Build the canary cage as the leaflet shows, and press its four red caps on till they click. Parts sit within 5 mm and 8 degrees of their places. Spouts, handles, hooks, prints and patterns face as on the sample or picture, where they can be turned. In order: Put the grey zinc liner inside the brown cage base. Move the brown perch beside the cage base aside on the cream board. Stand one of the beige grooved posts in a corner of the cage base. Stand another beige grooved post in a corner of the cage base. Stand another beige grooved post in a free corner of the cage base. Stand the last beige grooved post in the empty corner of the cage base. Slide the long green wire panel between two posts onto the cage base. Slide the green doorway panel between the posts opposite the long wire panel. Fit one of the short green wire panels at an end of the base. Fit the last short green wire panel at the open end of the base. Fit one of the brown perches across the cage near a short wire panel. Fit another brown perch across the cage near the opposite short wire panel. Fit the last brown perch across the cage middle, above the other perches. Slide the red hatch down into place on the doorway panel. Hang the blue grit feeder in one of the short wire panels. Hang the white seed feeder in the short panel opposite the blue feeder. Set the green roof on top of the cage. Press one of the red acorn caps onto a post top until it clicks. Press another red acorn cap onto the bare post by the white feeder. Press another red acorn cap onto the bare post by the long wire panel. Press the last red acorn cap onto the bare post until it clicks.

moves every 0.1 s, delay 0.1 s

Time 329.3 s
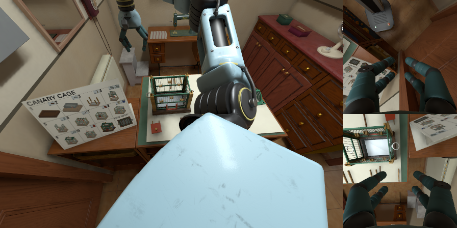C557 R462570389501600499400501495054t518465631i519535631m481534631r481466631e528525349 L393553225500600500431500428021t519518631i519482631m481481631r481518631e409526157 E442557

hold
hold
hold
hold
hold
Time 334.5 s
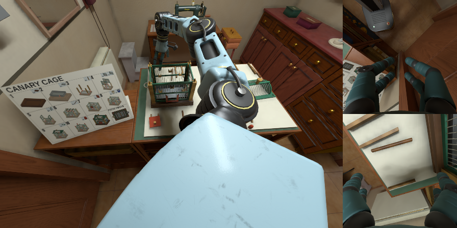C557 R488613422488599500475497403112t518420623i519579623m481579623r481420623e527547353 L393552225500600499431500428021t519518631i519482631m481481631r481518631e409526156 E442557

R532531498503484502500
R519521498502491501500
R512513498501495500500
R507507498
R504503498500499500500
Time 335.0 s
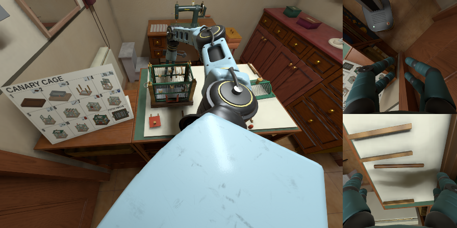C557 R499624422486599501493500400112t518420623i519579623m481579623r481420623e537551353 L393552225500600499431500428021t519518631i519482631m481481631r481518631e409526156 E442557

hold
hold
hold
R500508500501499500500
R500516501
R499522501
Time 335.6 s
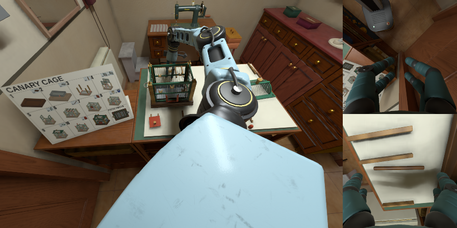C557 R500625422486599501494500400112t518420623i519579623m481579623r481420623e537552353 L393552225500600499431500428021t519518631i519482631m481481631r481518631e409526156 E442557

R498522500
R498517499
R499511499
hold
hold
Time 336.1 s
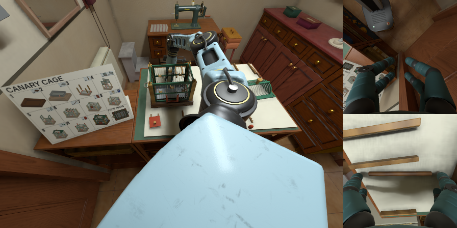C557 R499633422486599501495500400112t518420623i519579623m481579623r481420623e533556353 L393552225500600499431500428021t519518631i519482631m481481631r481518631e409526156 E442557

hold
Rt500509505i500495504m500494504r500508505
Rt500514508i500489507m500488507r500514508
Ri500488507m500488507
Rt500505503i500494503m500491505r500506503
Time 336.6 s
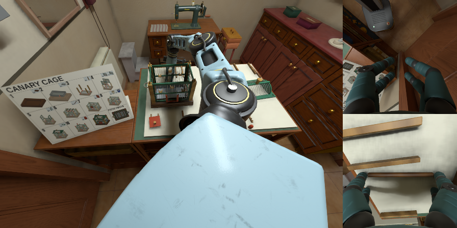C557 R499634423486599501495500400112t518429628i519574627m481573627r481428628e532556353 L393552225500600499431500428021t519518631i519482631m481481631r481518631e409526156 E442557

Rt500500499i500500499m500497502r500503502
Rm500498502
Rt500506503i500494503m500498501r500504502
Rt500510505i500488506m500493503r500510503
Rt500513505i500483507m500488503r500514504
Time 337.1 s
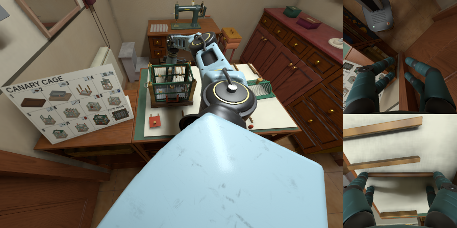C557 R499634423486599501495500400112t518430629i519573627m481567631r481434631e533556353 L393552225500600499431500428021t519518631i519482631m481481631r481518631e409526156 E442557

Rt500512504
Rt500513504i500482506m500491502r500510502
Rt500512504i500483506
Rr500504501
hold
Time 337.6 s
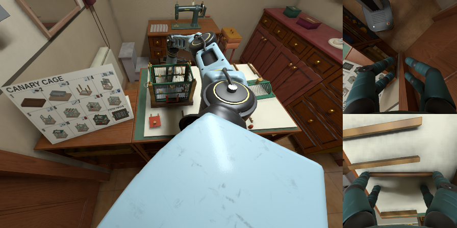C557 R499634423486599501495501400112t518432630i519572628m481554634r481447635e532556353 L393552225500600499431500428021t519518631i519482631m481481631r481518631e409526156 E442557

Rr500501500
hold
R501495498
R502490498499499501500
R502482498t500511504r500503501
R502477498
R501480498500500500500
hold
